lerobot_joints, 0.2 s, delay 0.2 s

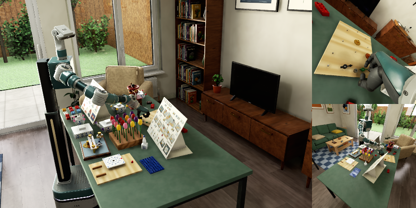R joints 62 37 -90 80 39 -43 55, 632 -121 806, 0 1 -100, 99 17 0, 11, tips 18 28 106, 17 66 108, 6 43 75, -10 40 66, -21 39 60. Torso joints 752. Base. Camera 418 -2177 1787, 14 91 -38, 98 -17 -4
{"j1.pos": 61.8, "j2.pos": 37.1, "j3.pos": -89.7, "j4.pos": 79.7, "j5.pos": 38.8, "j6.pos": -42.9, "j7.pos": 54.7, "grip.pos": 12, "thumb_x.pos": 17.6, "thumb_y.pos": 28.3, "thumb_z.pos": 106.4, "index_x.pos": 17.4, "index_y.pos": 65.8, "index_z.pos": 107.7, "middle_x.pos": 6.3, "middle_y.pos": 43.4, "middle_z.pos": 74.6, "ring_x.pos": -9.5, "ring_y.pos": 40.2, "ring_z.pos": 66.4, "little_x.pos": -21.4, "little_y.pos": 38.9, "little_z.pos": 59.8, "t1.pos": 751.9, "forward.pos": 0.0, "left.pos": 0.0, "turn_left.pos": 0.0}

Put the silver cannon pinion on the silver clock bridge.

{"j1.pos": 58.5, "j2.pos": 33.6, "j3.pos": -90.1, "j4.pos": 74.6, "j5.pos": 35.8, "j6.pos": -39.8, "j7.pos": 56.5, "grip.pos": 12, "thumb_x.pos": 17.6, "thumb_y.pos": 28.1, "thumb_z.pos": 106.5, "index_x.pos": 17.9, "index_y.pos": 65.9, "index_z.pos": 107.5, "middle_x.pos": 6.2, "middle_y.pos": 42.8, "middle_z.pos": 74.3, "ring_x.pos": -9.6, "ring_y.pos": 39.6, "ring_z.pos": 65.9, "little_x.pos": -21.3, "little_y.pos": 38.9, "little_z.pos": 59.8, "t1.pos": 751.8, "forward.pos": 0.0, "left.pos": 0.0, "turn_left.pos": 0.0}
